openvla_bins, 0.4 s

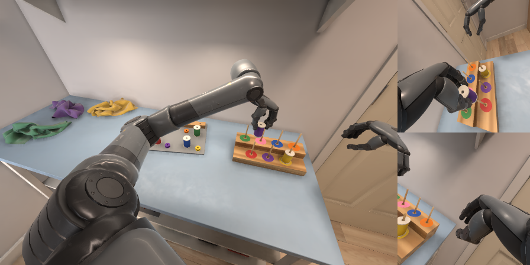R 526 28 540, -18 37 91, 7 -92 38, 23, tips 17 27 123, 25 66 125, 6 66 125, -14 67 121. L 237 -26 590, -1 78 62, -95 19 -24, 28, tips 17 -23 124, 25 -67 125, 6 -68 125, -13 -41 60. Base. Head 41 40. Camera 547, 0 -77 -64

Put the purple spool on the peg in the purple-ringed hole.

128 128 128 128 128 128 60 128 128 128 128 128 128 128 128 128 128 128 128 171 145 122 128 131 130 36 128 128 128 128 128 128 128 128 128 128 128 128 128 128 128 128 128
